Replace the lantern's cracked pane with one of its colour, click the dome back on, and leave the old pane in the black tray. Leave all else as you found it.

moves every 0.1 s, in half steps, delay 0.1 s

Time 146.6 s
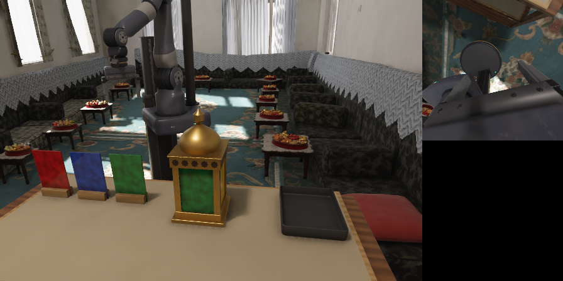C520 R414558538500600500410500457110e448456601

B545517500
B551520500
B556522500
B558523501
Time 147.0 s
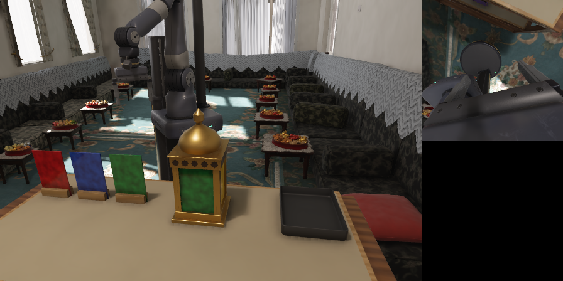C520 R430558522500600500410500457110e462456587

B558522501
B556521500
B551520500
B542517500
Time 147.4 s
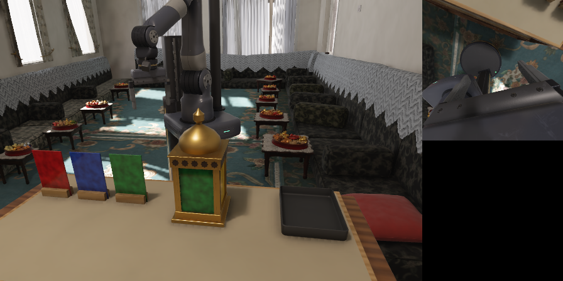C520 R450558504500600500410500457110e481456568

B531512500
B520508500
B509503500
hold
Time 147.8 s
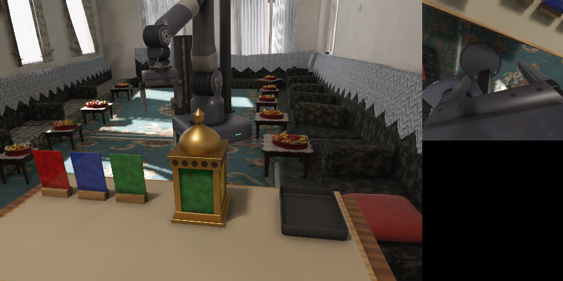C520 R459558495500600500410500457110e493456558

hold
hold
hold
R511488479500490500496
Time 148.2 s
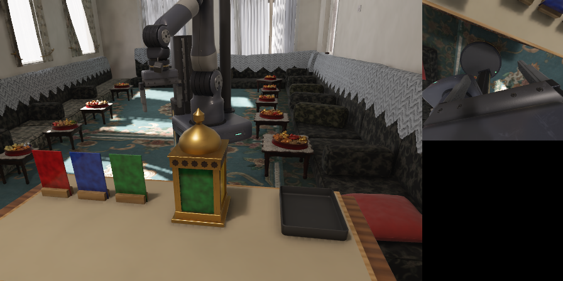C520 R459558495500600500410500457110e493456557

R522474455500480500485
R533468431500472500500
R537466417500468500481
R542466408500466500500
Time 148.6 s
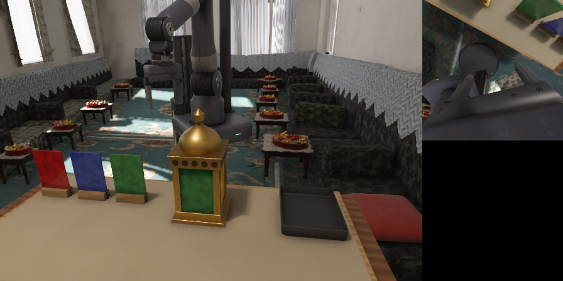C520 R464552484500600500418500443091e492456554

R543468407498464499484
R544470405498464499500
R544470409500464500486
R545470408500464500500
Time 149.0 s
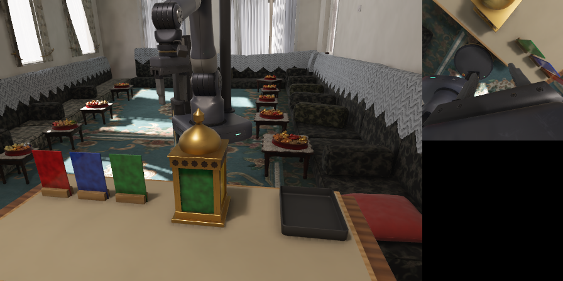C520 R474545463500600500436500423066e490458542

R543472407498464499500
R544472405498464499500
R543474407498464499500
R543480411498466499500
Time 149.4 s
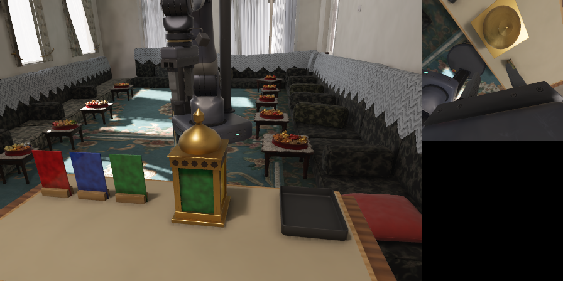C520 R483538443500600500459500409060e491463527

R540486416500468500500
R529498436500476500500
R519510460498484499500
R509508482498492499500
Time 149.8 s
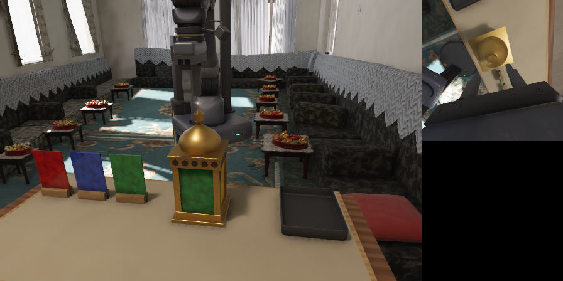C520 R491536427500600501479501402060e493470511

hold
hold
hold
hold
hold
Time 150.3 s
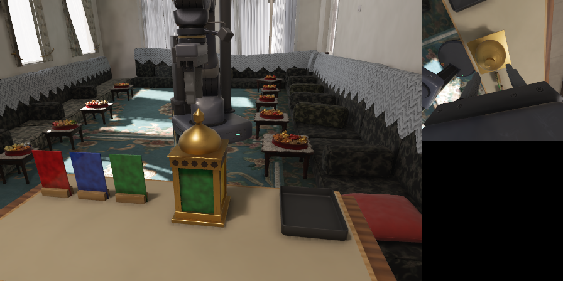C520 R492536425500600500481500402060e493472509

hold
R498502503
hold
R500502504
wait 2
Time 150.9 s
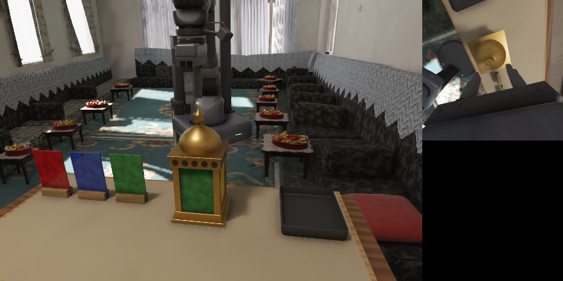C520 R492536426500600500481500402060e493471509

R508522505500498500491
R516542508
R512554508
R502554504
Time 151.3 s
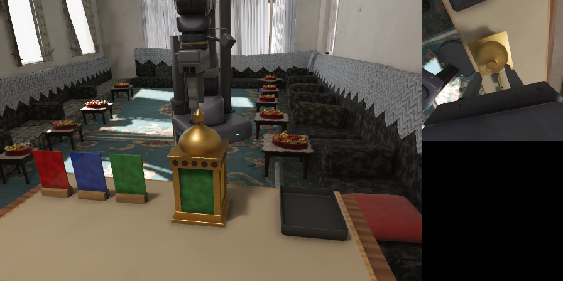C520 R493541426500600500482500402050e494471510

R499550502
R499540502
R501524503
hold
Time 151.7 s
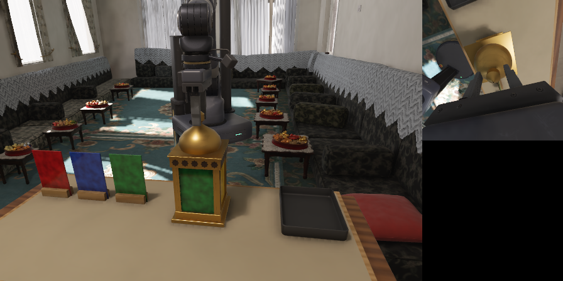C520 R494551427500600500482500402051e494472508

hold
R499500502500500500460
R499500502500500500460
R499500502500500500460
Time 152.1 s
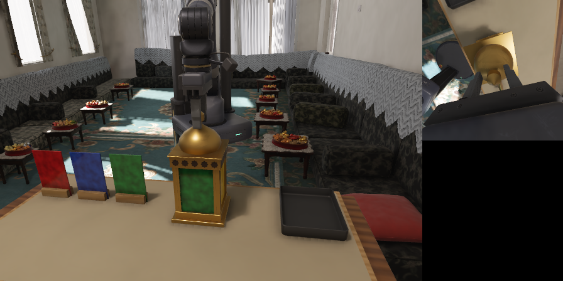C520 R494552427500600500482500402048e494473508

R499500502498500499461
hold
hold
hold
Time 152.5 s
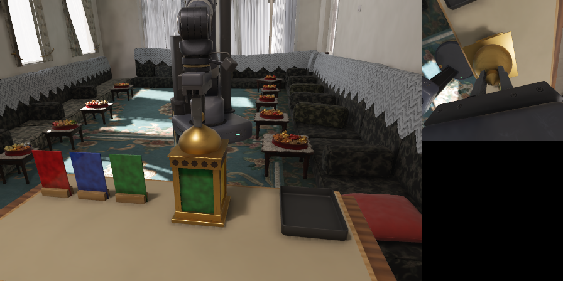C520 R494552426500600500482500402028e494472508

hold
R500458504
R500422504
R500434504
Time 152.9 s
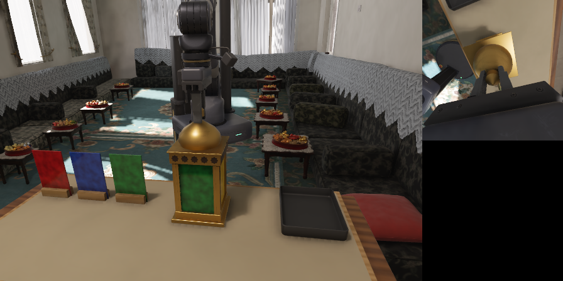C520 R494549426500600500482500402028e494472509

R499476502
hold
hold
R477488492
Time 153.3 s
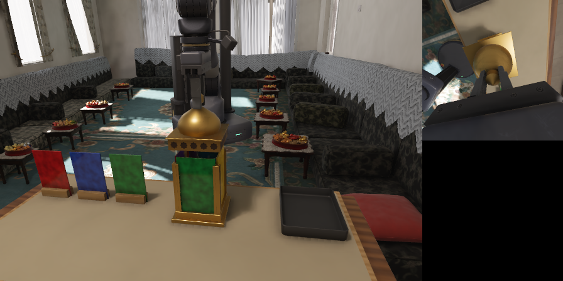C520 R494541427500600500482500402028e494471510

R450478482
R423476472
R407480467
R398486466
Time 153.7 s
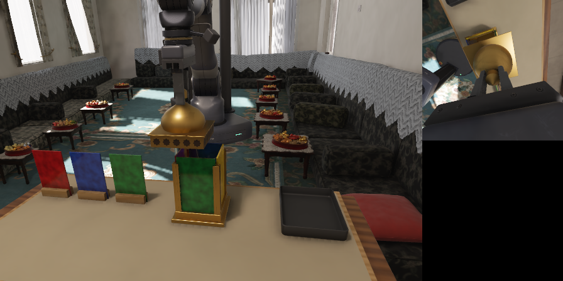C520 R482536422501600500482500402028e490473507

R400496467
R407520467
R417548470
R438574479
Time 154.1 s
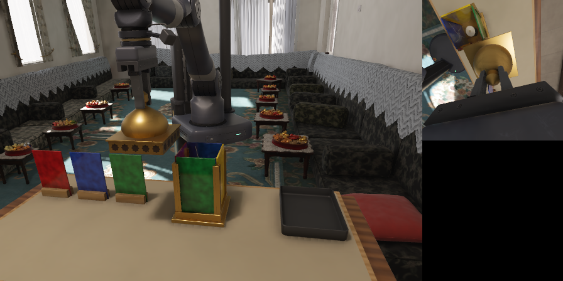C520 R461538414501600500482500402028e480483497

R452592486
R468600491501500503500
R477604495
R486606496
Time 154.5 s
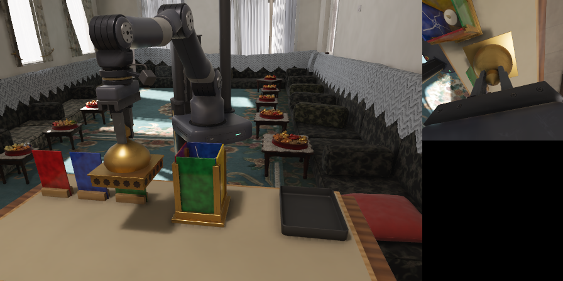C520 R451558410500600500482500402028e474490492

R491606499
R494598501
R498590503
R501568503
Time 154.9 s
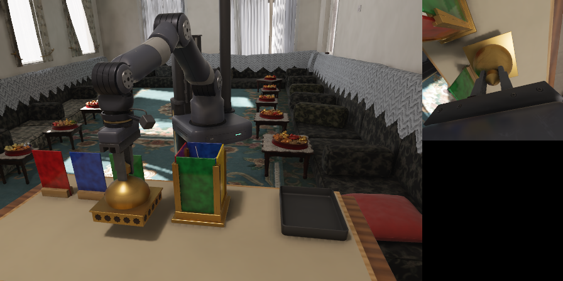C520 R449581410500600500482500402028e472497487

R501544503
R501528503
R501522503
R501512503
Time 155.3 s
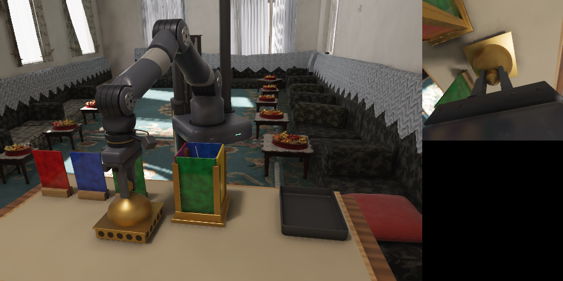C520 R449591410500600500482500402028e471501485

R501508503500500500518
hold
hold
hold
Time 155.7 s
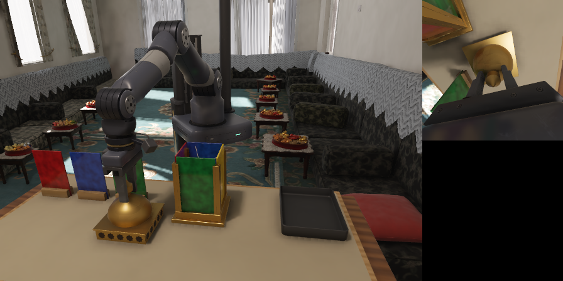C520 R449592410500600501482500402044e471502484

hold
R502500501
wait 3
R501476503
R501450503
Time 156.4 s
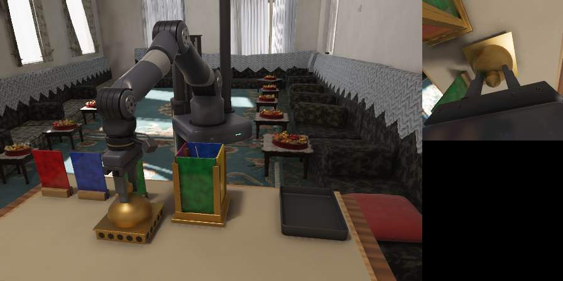C520 R449592410500600500482500402046e471502484

R506426506
R516420512500500500495
R536422525
R557432537500500500495
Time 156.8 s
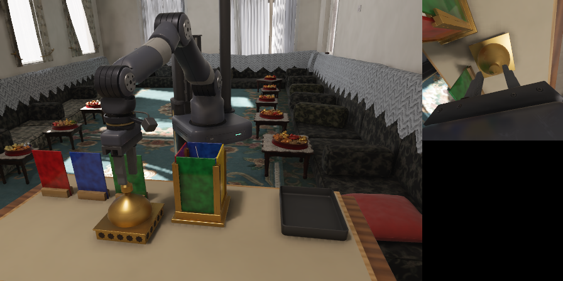C520 R450580410499600500482500402046e473495488

R572448546
R579462551500500500496
R582472553
R586480555499500497500
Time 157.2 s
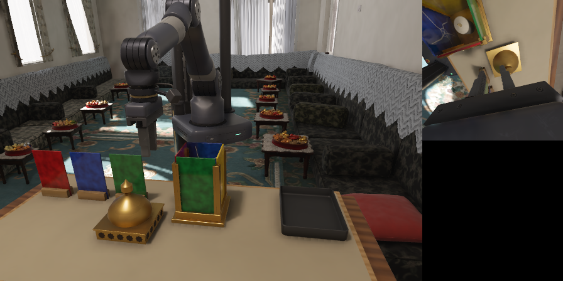C520 R465566420499600500482500402033e481482498

R585486557
R583488556
R582494553
R574500548
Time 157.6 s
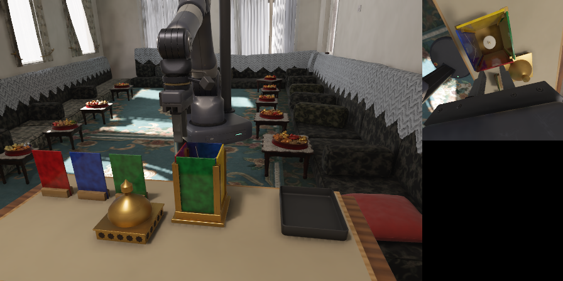C520 R483562431500600499482499402033e490472509

R554510535
R533518523
R512514510
hold
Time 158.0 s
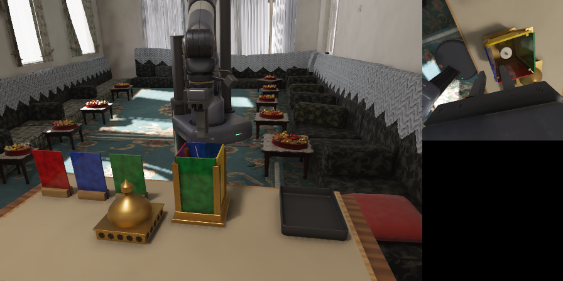C520 R496564439500600499482499402033e495468515

hold
hold
hold
R500520500501498498487
R500538500
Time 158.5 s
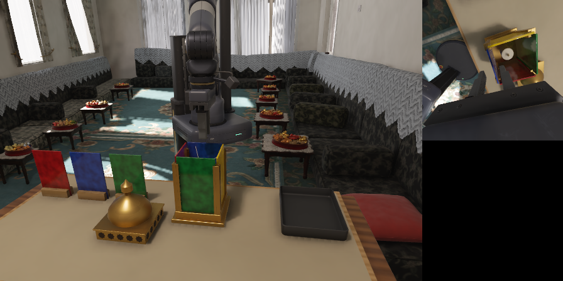C520 R496564439500600500482500402033e495468515

R498546499
R499546502
R499540502
R499530502
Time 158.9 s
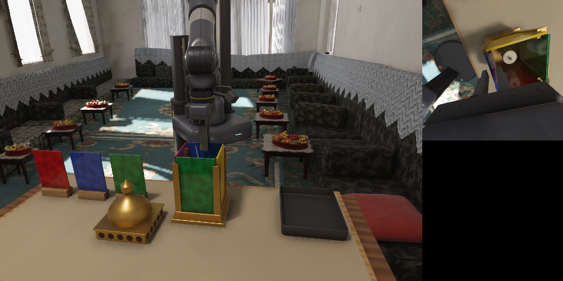C520 R496574439501600500483500402020e495471510

R499518502
hold
hold
R499500502500500500480
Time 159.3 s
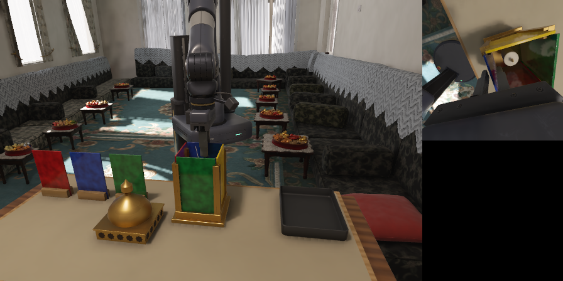C520 R496577439501600500483500402020e494472509

hold
hold
hold
hold
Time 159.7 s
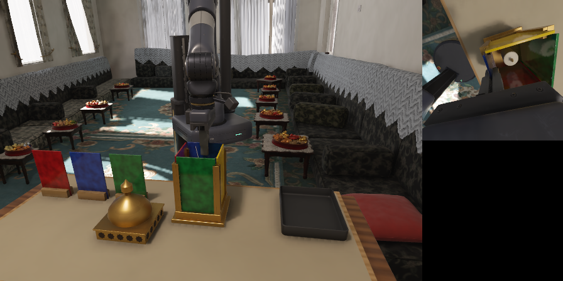C520 R496577439501600500483500402004e494472509

hold
R502476501
R502448501
R499424502
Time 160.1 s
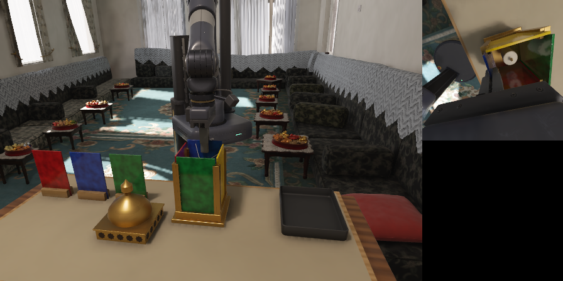C520 R496573439501600500483500402003e495471510

R497412501
R497406501
R500408500
R500410500
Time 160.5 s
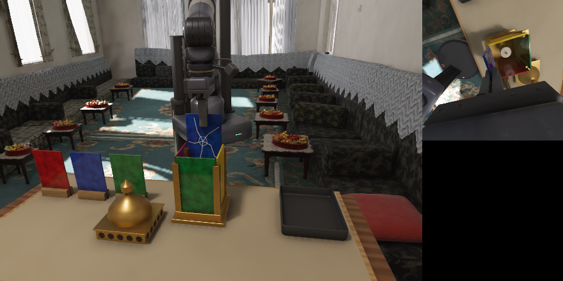C520 R496554439501600500483500402003e494467517

R499416502
R499434502
R499458502
R500480500
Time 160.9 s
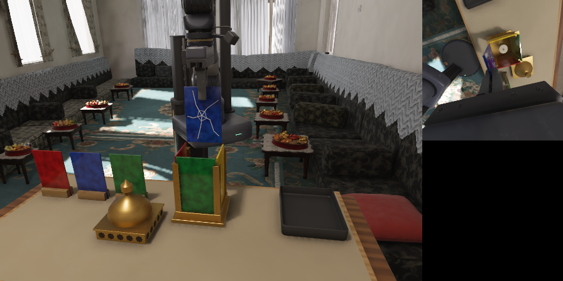C520 R496537439501600500483500402003e494465522

hold
hold
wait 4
R500502500
hold
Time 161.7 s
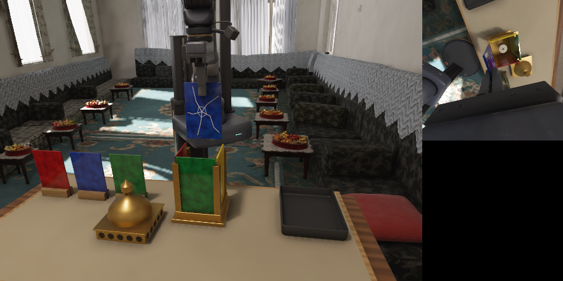C520 R496536439501600500483500402003e494465522

R499502502
hold
hold
R517488496496500502500
R539478492491500503500
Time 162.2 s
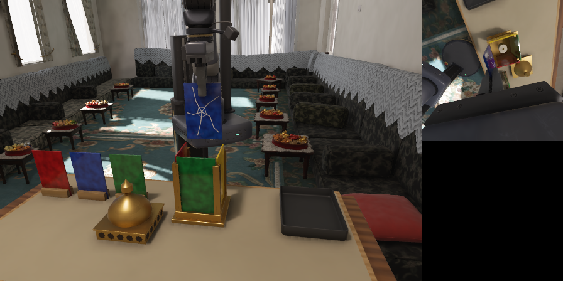C520 R496536439501600500483500402003e494465522

R567482488484500502500
R589496483482500503500
R600508481481502504500
R604516479479500503500
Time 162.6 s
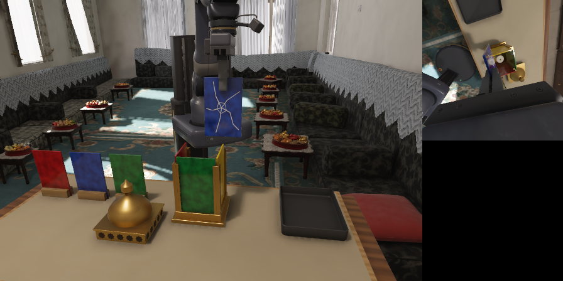C520 R512533435498599489483489402003e499464524

R603518480480500501500
R600522481480500501500
R603528480477500502500
R597534482479500503500
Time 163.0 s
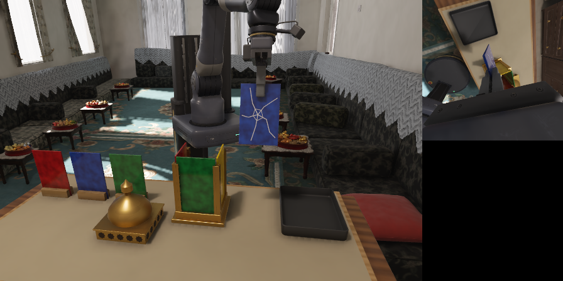C520 R535537431495596474483473405003e507465524

R592544483479500503500
R587556482479500503500
R578568486479500503500
R565578487479500503500
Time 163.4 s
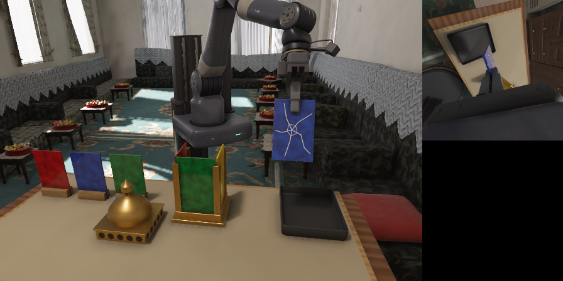C520 R554548427492591459483458411003e517468520

R550588489480500501500
R537592490480500501500
R522588495482500503500
R511580498484500502500
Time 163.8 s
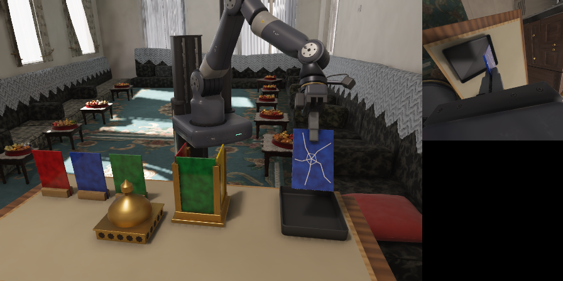C520 R565566424490583446484445418003e527475515

R503560499489500502500
R500534500494500501500
R497516501497500501500
hold
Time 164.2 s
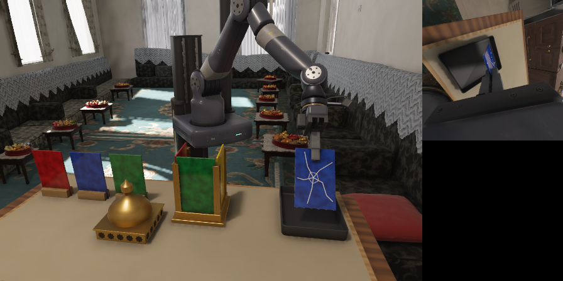C520 R566577423489579440485439422003e532480511

hold
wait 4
R494498501
hold
hold
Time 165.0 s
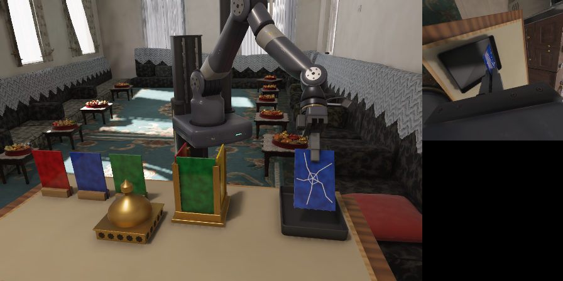C520 R566578423489579440485439422003e532480511

hold
R494522484
R487544468
R486550463498498499500
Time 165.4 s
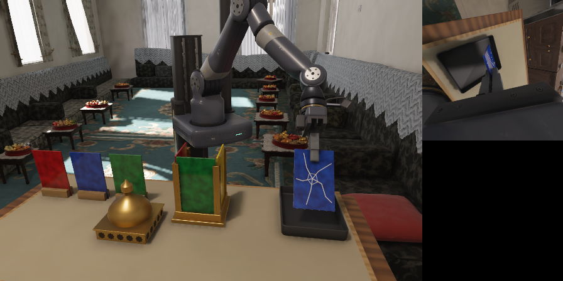C520 R566579422489579440485439422003e532481509

R490540467
R492532476
R496522483500500500515
R497510493
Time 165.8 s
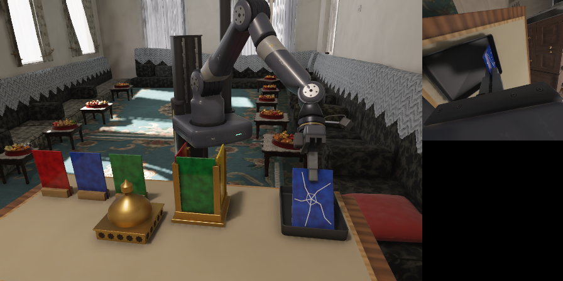C520 R563588415490579439486438422003e533488502

hold
hold
R500504504500500500512
R502516516508500498500
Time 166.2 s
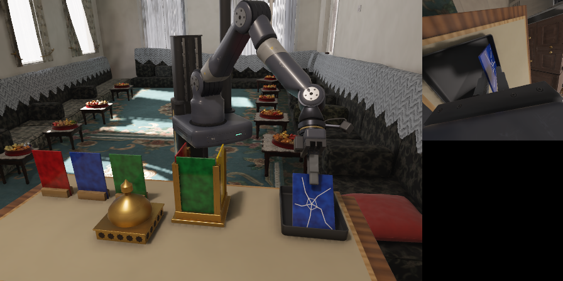C520 R563589414489579440486439422018e533489501

R503532528517500496515
R504546534522500495500
R505556537524500496506
R503556533521500497500
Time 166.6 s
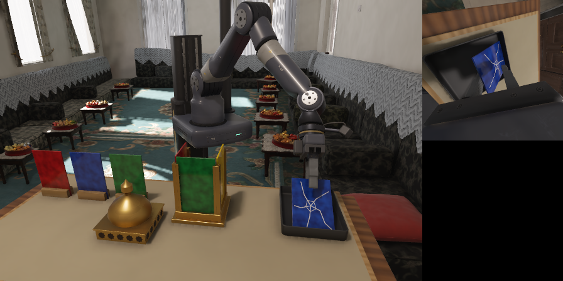C520 R564596418491585448485447416042e534490500

R502554530517500496500
R502542523511500498500
R500530519
R501516517
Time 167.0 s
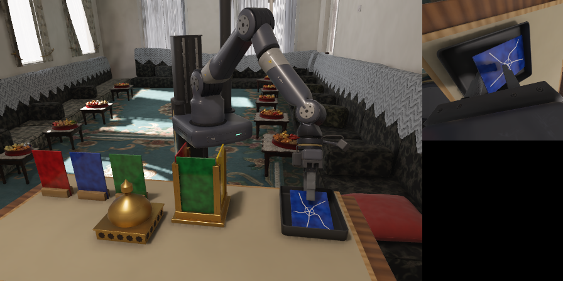C520 R565607424493591459484459410045e536495498

R503508518
R501502513
hold
hold
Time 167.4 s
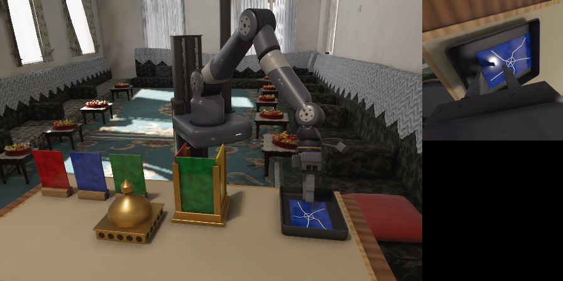C520 R566609428493591460484459410045e537495498

hold
R499474502
R497444501
R492418502503500499500
